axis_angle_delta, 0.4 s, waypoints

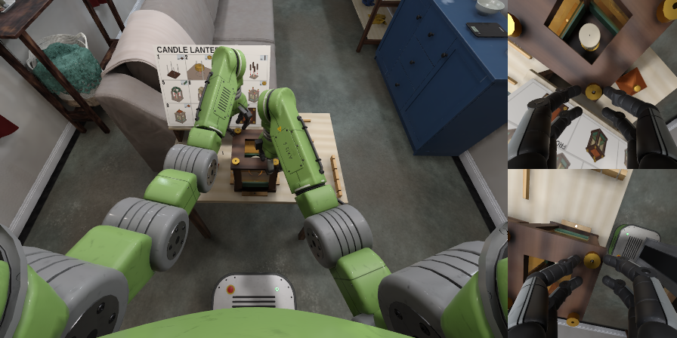R 492 -57 1011, 0 0 -100, -96 -29 0, 31, tips 19 -24 147, 18 23 147, -18 23 147, -18 -23 146. L 645 65 1012, -1 0 -100, -61 79 0, 31, tips 19 23 146, 18 -24 147, -18 -23 147, -18 23 146. Base. Camera 102 0 1644, 50 0 -87, 0 -100 0

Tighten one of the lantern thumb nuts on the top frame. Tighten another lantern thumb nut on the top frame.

right position: 0.0 -0.1 -0.1; rotation: 0.00 0.00 1.00 3.6; thumb: 0.0 0.0 0.0; index: 0.0 0.0 0.0; middle: 0.0 0.0 0.0; ring: 0.0 0.1 0.0
left position: -0.1 0.1 -0.1; rotation: 0.01 0.00 1.00 3.8; gripper: 3.1; thumb: 0.0 -0.1 0.0; index: 0.0 0.1 0.0; middle: 0.0 0.1 -0.1; ring: 0.0 0.0 0.0
base: -0.1 0.0 0.0
